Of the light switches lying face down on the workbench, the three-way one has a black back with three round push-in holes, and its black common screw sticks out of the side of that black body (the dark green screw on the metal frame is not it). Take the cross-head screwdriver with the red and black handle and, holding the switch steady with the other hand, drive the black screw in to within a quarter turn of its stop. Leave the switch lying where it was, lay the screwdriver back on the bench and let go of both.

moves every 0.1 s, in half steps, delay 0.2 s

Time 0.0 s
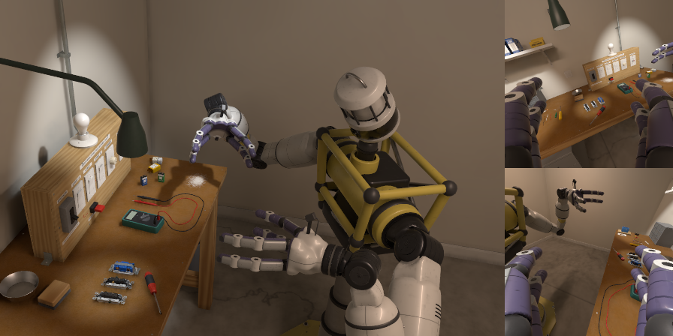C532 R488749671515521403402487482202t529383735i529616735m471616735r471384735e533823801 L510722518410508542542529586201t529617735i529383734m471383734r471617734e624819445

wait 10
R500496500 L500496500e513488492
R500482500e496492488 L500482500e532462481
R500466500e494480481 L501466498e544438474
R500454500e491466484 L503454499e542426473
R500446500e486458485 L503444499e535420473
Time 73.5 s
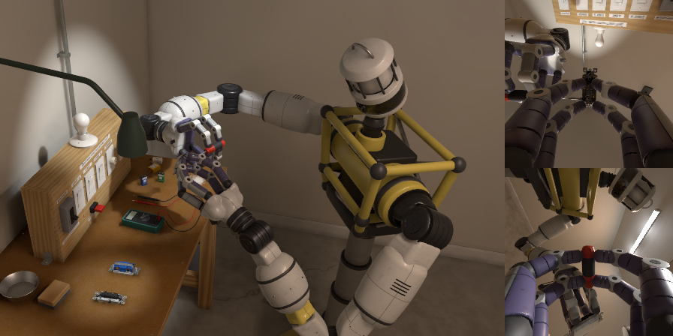C532 R483717632579480443485402514018t530477709i529521709m471518709r471481709e490736772 L459721601427463558438500421011t530517732i529481734m471481735r471521734e593838517

R498504499477500470500i502476487m502480488r502522486
R498502499482500473500i502476487m502480488r502522486
R498502499486500478500i502476487m502481488r502522486
R499502497488500482500i502476487m502480488r502522486
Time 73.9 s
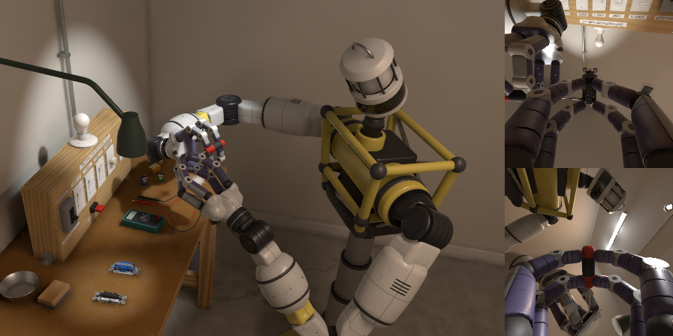C532 R483717632573455448465411528018t530477709i529521709m471518709r471481709e491750771 L459721601427463558438500421011t530517732i529481734m471481735r471521734e593838517

Ri502476487m502480488r502522486
R497500498496502495500i502476486m502480488r502522486
R497498501i502476486m502480488r502522486
Ri502476486m502480488r502522486
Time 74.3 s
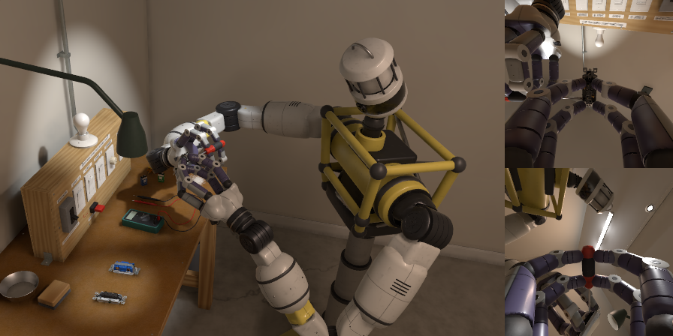C532 R483717632569447451458415533018t530477709i529521709m471518709r471481709e491755770 L459721601427463558438500421011t530517732i529481734m471481735r471521734e593838517

Ri502476486m502480488r502522486
R497500498498500496500i502476486m502480488r502522486
R498500499492500490500i502476486m502480488r502522486
R499502497487502484500i502476486m502480488r502522486
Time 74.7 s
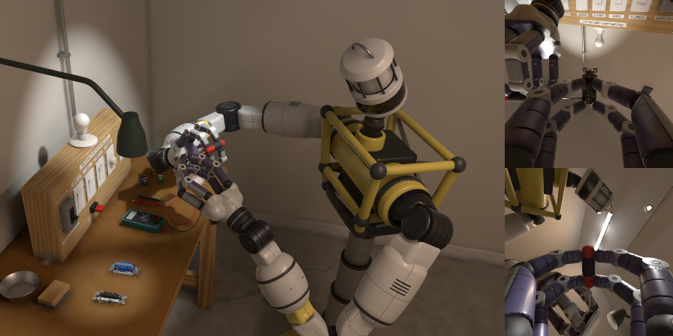C532 R483717632569446452457416534018t530477709i529521709m471518709r471481709e491755770 L459721601427463558438500421011t530517732i529481734m471481735r471521734e592838517

R498502499485502480500i502476486m502480488r502522486
R499502497483500476500i502476486m502480488r502522486
R499502497483500476500i502476486m502480487r502522486e507546483
R499502497483500476500i502476486m502480487r502522486
